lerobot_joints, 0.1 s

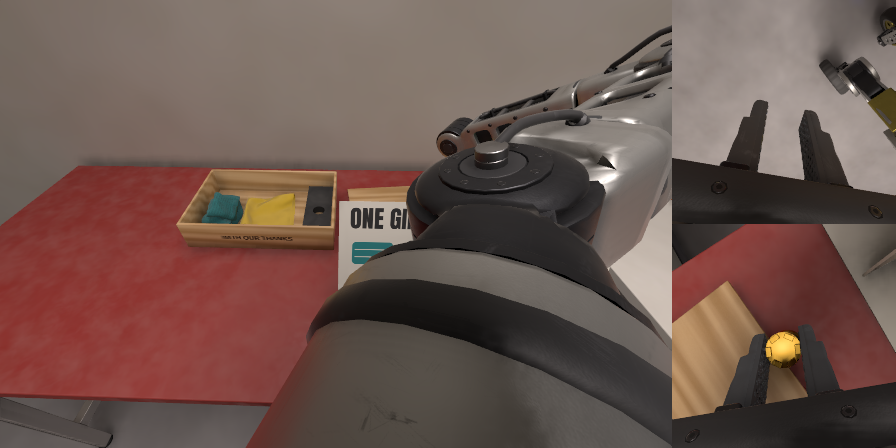R joints 71 124 -108 99 80 -77 149, 12 -624 94, -44 -7 -89, -16 99 0, 25. L joints 85 64 -97 130 81 -83 12, 329 230 138, 0 0 -100, -81 -59 0, 28. Torso joints 469. Base. Head -62 44. Camera 78 -72 526, 34 -63 -69, -88 -47 0
{"right_j1.pos": 70.5, "right_j2.pos": 123.7, "right_j3.pos": -108.4, "right_j4.pos": 99.2, "right_j5.pos": 80.4, "right_j6.pos": -76.7, "right_j7.pos": 149.4, "right_grip.pos": 23, "left_j1.pos": 85.3, "left_j2.pos": 64.2, "left_j3.pos": -97.4, "left_j4.pos": 129.5, "left_j5.pos": 81.1, "left_j6.pos": -82.6, "left_j7.pos": 12.1, "left_grip.pos": 25, "t1.pos": 469.2, "forward.pos": 0.0, "left.pos": 0.0, "turn_left.pos": 0.0, "pan.pos": -61.9, "tilt.pos": 44.0}

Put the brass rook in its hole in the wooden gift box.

{"right_j1.pos": 68.4, "right_j2.pos": 122.4, "right_j3.pos": -99.4, "right_j4.pos": 100.6, "right_j5.pos": 79.3, "right_j6.pos": -81.9, "right_j7.pos": 143.6, "right_grip.pos": 14, "left_j1.pos": 85.2, "left_j2.pos": 64.2, "left_j3.pos": -97.4, "left_j4.pos": 129.5, "left_j5.pos": 81.0, "left_j6.pos": -82.5, "left_j7.pos": 12.1, "left_grip.pos": 25, "t1.pos": 469.3, "forward.pos": 0.0, "left.pos": 0.0, "turn_left.pos": 0.0, "pan.pos": -61.8, "tilt.pos": 44.0}
